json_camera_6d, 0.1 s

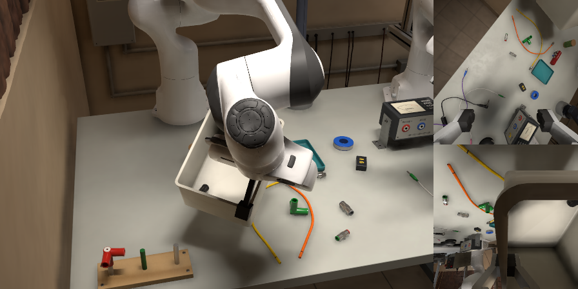R 91 53 971, 16 30 94, -92 -30 25, 3. L 476 -104 991, -42 79 45, -71 -59 37, 80. Camera 759, -1 -84 -55
{"right": {"position": [0.091, 0.053, 0.971], "rotation": [-0.355, 0.906, -0.231, -0.922, -0.298, 0.249], "gripper": 0.003}, "left": {"position": [0.476, -0.104, 0.991], "rotation": [-0.560, 0.167, -0.812, -0.715, -0.593, 0.371], "gripper": 0.080}}

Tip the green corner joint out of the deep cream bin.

{"right": {"position": [0.096, 0.060, 0.978], "rotation": [-0.421, 0.865, -0.274, -0.907, -0.394, 0.148], "gripper": 0.000}, "left": {"position": [0.476, -0.104, 0.991], "rotation": [-0.560, 0.167, -0.812, -0.715, -0.593, 0.371], "gripper": 0.080}}
